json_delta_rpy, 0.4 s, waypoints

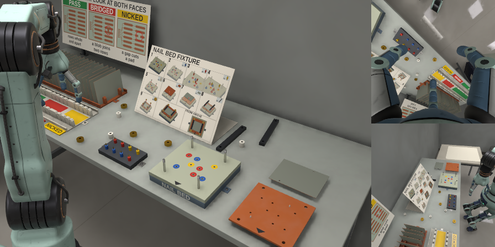R 302 173 305, -1 0 -100, -1 100 0, 108, tips 0 -64 147, 52 30 147, -52 30 147. Base. Camera -463 -574 853, 76 32 -56, 37 -93 -4

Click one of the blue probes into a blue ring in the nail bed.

{"arm": {"position": {"x": 31.9, "y": -42.1, "z": -78.5}, "rotation": {"roll": -0.4, "pitch": -0.2, "yaw": 0.5}, "grip": 0.55, "thumb": {"thumb_x": 0.0, "thumb_y": 12.4, "thumb_z": -0.1}, "index": {"index_x": -16.1, "index_y": -9.6, "index_z": -0.1}, "middle": {"middle_x": 16.1, "middle_y": -9.6, "middle_z": -0.1}}}
